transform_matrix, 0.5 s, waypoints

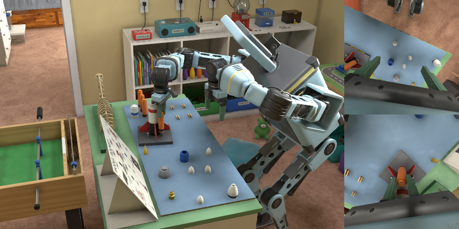R 597 -209 159, 0 -1 -100, 79 61 -1, 25. L 455 45 261, 0 0 -100, 0 100 0, 110. Base. Camera 1272 1357 1096, -37 -79 -48, -91 42 0
right matrix: -0.611 0.792 -0.005 0.597 0.792 0.611 -0.010 -0.209 -0.005 -0.010 -1.000 0.159; gripper: 0.025
left matrix: -1.000 0.000 0.000 0.455 0.000 1.000 -0.001 0.045 0.000 -0.001 -1.000 0.261; gripper: 0.110
base: 0.000 0.000 0.000

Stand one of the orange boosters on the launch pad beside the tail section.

right matrix: -0.611 0.791 -0.004 0.597 0.791 0.611 -0.011 -0.209 -0.006 -0.010 -1.000 0.131; gripper: 0.000
